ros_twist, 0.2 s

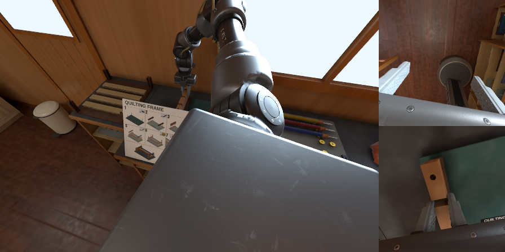R 400 -676 125, 0 -1 -100, -98 -18 0, 22. L 537 332 418, 0 0 -100, 0 -100 0, 110. Base. Head -64 53. Camera 81 -68 700, 26 -55 -80, -90 -44 0

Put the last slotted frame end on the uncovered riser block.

right_twist: {linear: {x: -0.002, y: 0.001, z: -0.105}, angular: {x: 0.00, y: 0.00, z: 0.00}}
right_gripper: {position: 0.000}
left_twist: {linear: {x: 0.000, y: 0.000, z: 0.000}, angular: {x: 0.00, y: 0.00, z: 0.00}}
left_gripper: {position: 0.110}
cmd_vel: {linear: {x: 0.000, y: 0.000}, angular: {z: 0.00}}
head: {pan: 0.00, tilt: 0.00}
